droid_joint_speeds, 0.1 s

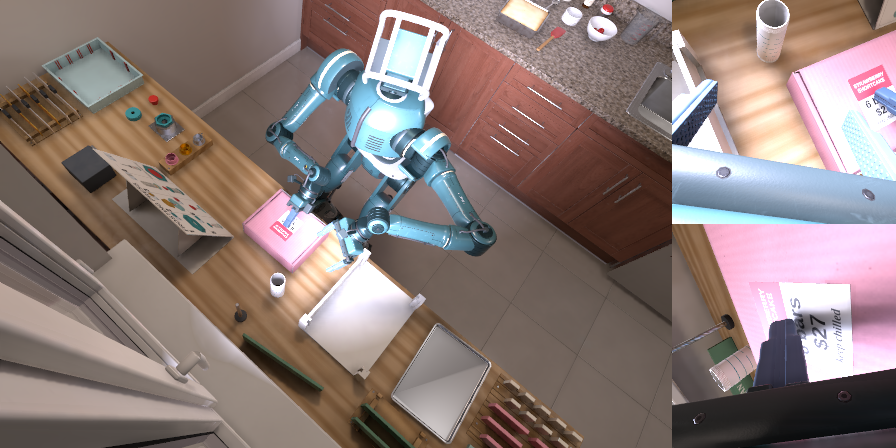R joints 47 8 -66 108 7 -97 -29, 479 43 90, 70 10 -70, -69 -11 -71, 0. L joints 104 72 -97 123 -101 57 29, 485 236 214, 57 -29 -77, -45 -89 0, 110. Torso joints 375. Base. Camera 897 505 1357, -39 -25 -89, -74 66 14

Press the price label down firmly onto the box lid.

[0.11, -0.07, 0.08, -0.38, 0.08, 0.26, -0.11, 1.00, 0.00, 0.00, 0.00, 0.00, 0.00, 0.00, 0.00, 0.00, 0.001, 0.000, 0.000, 0.00]
